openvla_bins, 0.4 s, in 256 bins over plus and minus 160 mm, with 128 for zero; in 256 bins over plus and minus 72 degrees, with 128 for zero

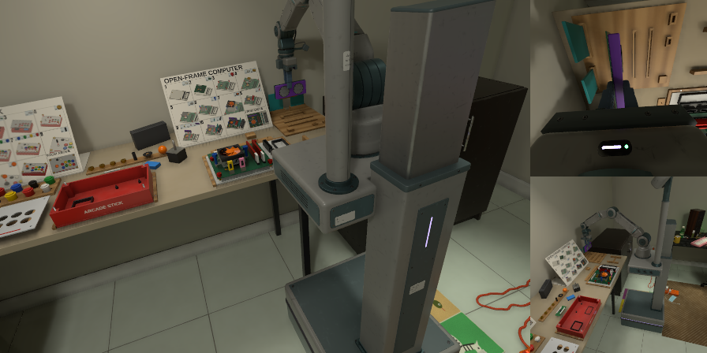R 103 -407 1370, 10 85 52, 32 47 -82, 16. Base. Camera 544, -11 -85 -52

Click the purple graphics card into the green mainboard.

83 165 85 128 128 128 0 128 128 128
